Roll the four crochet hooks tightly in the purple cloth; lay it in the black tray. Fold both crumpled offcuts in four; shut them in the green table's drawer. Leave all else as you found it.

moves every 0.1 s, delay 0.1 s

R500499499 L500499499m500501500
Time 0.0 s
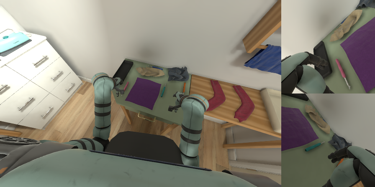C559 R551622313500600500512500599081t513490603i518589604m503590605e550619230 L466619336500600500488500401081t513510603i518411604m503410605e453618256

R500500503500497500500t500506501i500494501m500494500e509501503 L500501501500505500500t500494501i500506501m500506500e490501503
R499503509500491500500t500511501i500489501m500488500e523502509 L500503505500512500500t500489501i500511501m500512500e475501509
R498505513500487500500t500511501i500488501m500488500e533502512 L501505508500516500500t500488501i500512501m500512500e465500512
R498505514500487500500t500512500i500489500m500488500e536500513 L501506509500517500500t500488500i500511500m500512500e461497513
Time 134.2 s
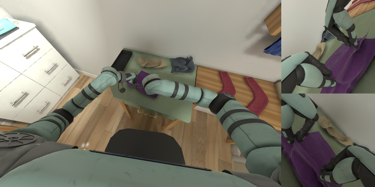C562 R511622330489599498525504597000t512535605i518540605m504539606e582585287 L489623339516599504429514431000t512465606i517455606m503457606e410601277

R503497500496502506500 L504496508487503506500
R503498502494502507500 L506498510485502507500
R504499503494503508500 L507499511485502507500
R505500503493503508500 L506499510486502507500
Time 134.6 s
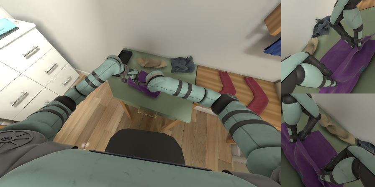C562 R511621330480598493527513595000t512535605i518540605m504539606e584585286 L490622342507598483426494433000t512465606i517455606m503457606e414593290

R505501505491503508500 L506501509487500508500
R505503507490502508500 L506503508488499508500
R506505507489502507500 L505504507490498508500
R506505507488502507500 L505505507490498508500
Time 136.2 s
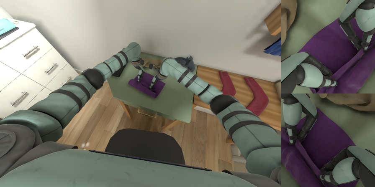C562 R515632336448570451524567570000t513535605i518541605m504539606e583586285 L495632350477570432444433450000t512464606i517455606m503457606e449575310

L499501498
R500499499499500501500
hold
hold
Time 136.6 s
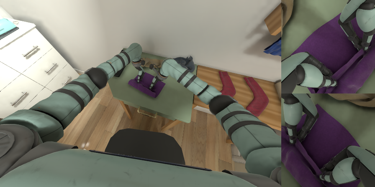C562 R515633336446567449522570568000t513535605i518541605m504539606e582587285 L495633350475567430446431453000t512464606i517455606m503457606e453574310

R500498500501500499500t501513495m500496497
R501498500t501503498i499502500m499505499
R501498500501500499500t500485500i500519502m499518501
R502498501502500499500t500472500i500526501m499530501 L499499499
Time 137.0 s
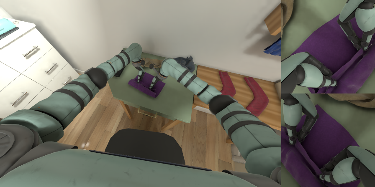C562 R515633337447568449522569569000t513535605i518541605m504540605e583586285 L495633350475567430446431452000t512464606i517455606m503457606e453574310

R502498502503500499500t500472500i500528499m500525500
R502497502503500498500t500482499
R503498502503500497500m500514500
R503499503504500497500i500506499m500517499 L499499499
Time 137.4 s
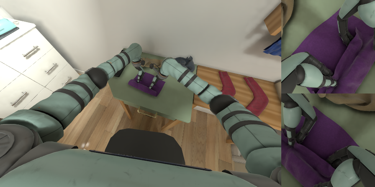C562 R516632338448571452524566571044t512508605i518568606m504561605e583586286 L495634350475567430446431452000t512464606i517455606m503457606e453574310

R501495502507502497500t500499500i500505499m500516499
R500491500509503497500m500516499
R499489499510503497500i500501500m499512499
R498488498511504497500i500499500m499501500
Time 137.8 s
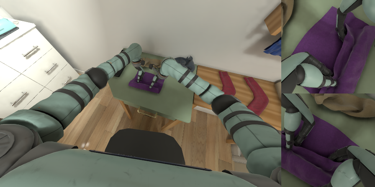C562 R517630339451577460528558577057t512506604i518574605m504577604e585586285 L495634350475567430446431452000t512464606i517455606m503457606e453574310

R495490495512504496500m500494501
R491492492513503495500m500492501
R489493492514503495500m500494501
R489493492514504495500i500500501
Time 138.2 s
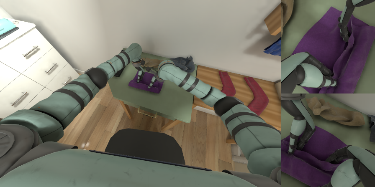C562 R515627338454586478536541584056t512506604i518573605m503576604e587587283 L495634350475567430446431452000t512464606i517455606m503457606e453574310

R489493491514504494500
R489495491513503495500
R490498493511503496500
R492501495508502496500
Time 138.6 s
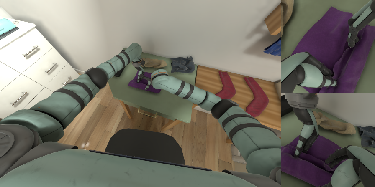C562 R510625335460592499543520588055t512506604i518573606m503573605e585590282 L495634350475567430446431452000t512464606i517455606m503457606e453574310

R493503495507502497500
R493503495507502497500
R493503495507501497500
R494503496506501497500
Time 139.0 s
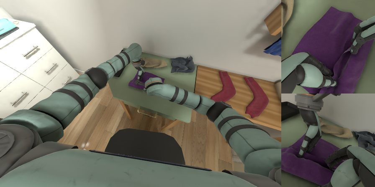C562 R507626334465593511546507588055t512506604i518573606m503573605e581593280 L495634350475567430446431452000t512464606i517455606m503457606e453574310

R496501497504501498500
hold
R500499499
hold
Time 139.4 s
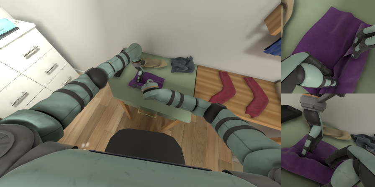C562 R506627333467593517547500588055t512506604i518573606m503573605e579595279 L495634350475567430446431452000t512464606i517455606m503457606e453574310

hold
hold
hold
L499498497
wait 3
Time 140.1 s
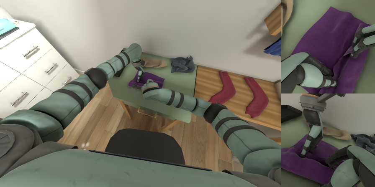C562 R506627333467593517547500588055t512506604i518573606m503573605e579595279 L495634350475567430446431452000t512464606i517455606m503457606e452574310

R501499502500494498500t500498500i500501499m500502500e506490508
R502500506500487495500
R503499508499485494500i500501500
R504499508499485493500
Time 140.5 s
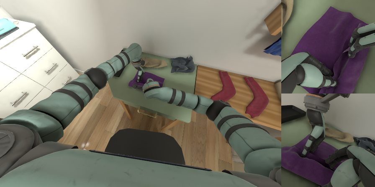C562 R506628334469594514539499592056t512505604i518574605m503574605e581591282 L495634350475567430446431452000t512464606i517455606m503457606e452574310

R503499507500485493500
R503500506500486494500
R501504503499491496500
R500509501499497497500
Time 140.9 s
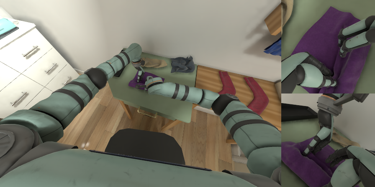C562 R508628338477597508517496598058t512504604i518574605m503575605e585585286 L495634350475567430446431452000t512464606i517455606m503457606e452574310

R499510500500500498500e495500502
R499510499500500498500
R500507498
R500504498
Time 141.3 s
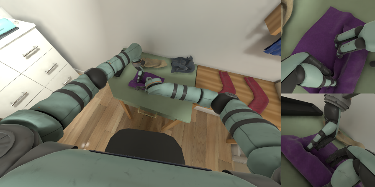C562 R508633338480598506514497599058t512504604i518574605m503575605e583585286 L495634350475567430446431452000t512464606i517455606m503457606e452574310

R500502499
R500502499
hold
hold
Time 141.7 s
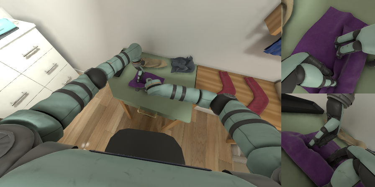C562 R508635338481598506514497599058t512504604i518574605m503575605e583585286 L495634350475567430446431452000t512464606i517455606m503457606e452574310

hold
Rt500506500i500495500m500495500
hold
Rm500495500
Rt500505500i500495500m500495500
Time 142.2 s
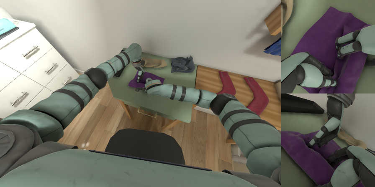C562 R508635338481598506514497599049t512509604i518570605m503571605e583586286 L495634350475567430446431452000t512464606i517455606m503457606e452574310

Rt500505500i500495500m500495500
Ri500495500m500495500
Rt500504500i500495500m500495500
Rt500504500i500495500m500495500
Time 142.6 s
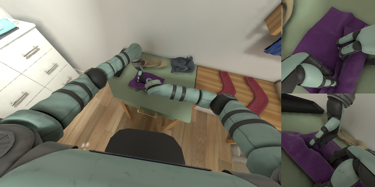C562 R508635338481598506514497599040t512513604i518566606m503565605e583586286 L495634350475567430446431452000t512464606i517455606m503457606e452574310

Ri500494500m500495500
Rm500495500
Rt501500500i500493500m500495500
Ri500498500m500494500
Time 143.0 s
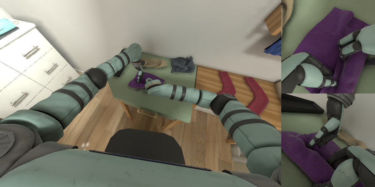C562 R508635338481598506514497599038t512512605i518563606m503562606e583585286 L495634350475567430446431452000t512464606i517455606m503457606e452574310

Rt500501500
Rt500501500m500494499
Rt500503500i499495499m500498499
Rt500508500i499493499m500497499
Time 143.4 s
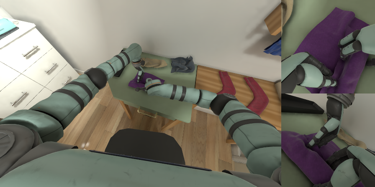C562 R508635338481598506514497599039t513509605i518562606m503559606e583585286 L495634350475567430446431452000t512464606i517455606m503457606e452574310

hold
Rt500508499
R500500499i500494499
hold
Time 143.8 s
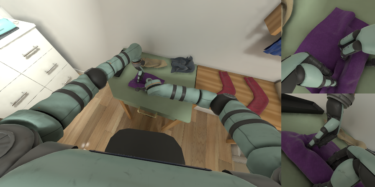C562 R508635338481598506514497599037t513510605i518560606m503560606e583585286 L495634350475567430446431452000t512464606i517455606m503457606e452574310

hold
hold
Rm500497499
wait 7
Lt501488496i500510497m500503498
Lt500504500i501496500m500491500
Lt501516500i501482500m500479500
Lt500525499i500478499m501476500
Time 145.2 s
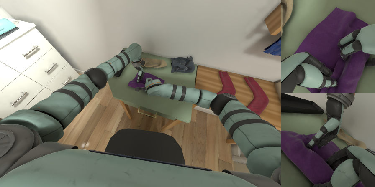C562 R508635338481598506514497599037t513510604i518560606m503559606e583585286 L495634350475567430446431452000t512466606i517453606m503453606e452574310

Lt500524499i500483499m500479500
Li500488499m500479501
Li500489499m500479500
Li500489500m500476501
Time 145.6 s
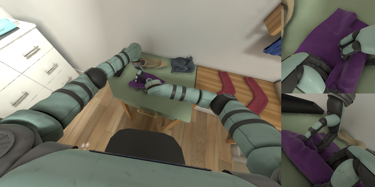C562 R508635339481598506514496599037t513510604i518560606m503559605e583586287 L495633351475568431446431452038t513490605i518436605m504444603e452574311

Li500489500m500473501
Li500489500m499472501
Li500488500m499471500
Lm498470500
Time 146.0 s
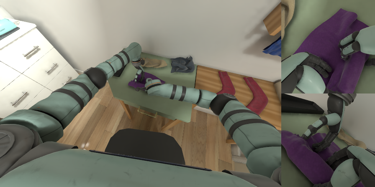C562 R508635339481598506514496599037t513510604i518560606m503559605e583586287 L495632351475568431446432452044t513492605i518433605m504439603e452574311

L501505499i500488500m498470500
Li500488499m498469499
Lm497468499
Lm497467498
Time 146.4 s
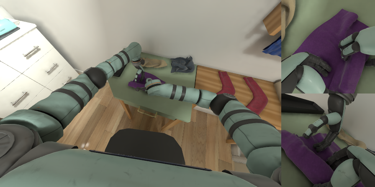C562 R508635339481598506514496599037t513510604i518560606m503559605e583586288 L495632351476569431445432451046t513492605i518431605m504436604e452574312

Li500489499m497467498
Li500489499m497466497
Lm497465497
L500506499m496465497
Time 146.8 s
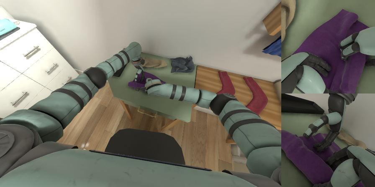C562 R508635339481598506514496599037t513510604i518560606m503559605e583586288 L495632352476569432445432451048t513492605i518429605m504434604e452574312

L500505499m496464496
Lm496463496
L500505499i501492500m496464495
Lm496464495
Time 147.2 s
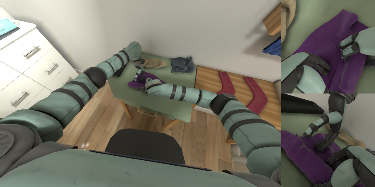C562 R508635339481598506514496599037t513510604i518560606m503559605e583586288 L495631351476569432445432451050t513492605i518427605m504432605e452574312

L501505501i500494500m496464495
L502505505
L503505508i500496500
L503505508i500497500
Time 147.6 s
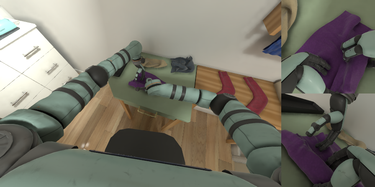C562 R508635339481598506514496599037t514510604i518560606m503559605e583586288 L496631353476568431445432452052t513492605i518426605m504430605e455572312

L501503506500497499500i500498500
L497497503502491496500
L493493502504486494500i499500500
L491490501505484493500i500504500m496473495
